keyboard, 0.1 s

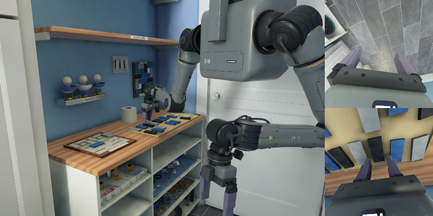R -110 415 1559, -13 99 8, -54 0 -84, 45. L 151 410 602, -6 99 -8, 44 -5 -90, 94. Base. Camera 465, 0 21 98, 100 0 0

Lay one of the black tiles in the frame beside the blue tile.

R> f2
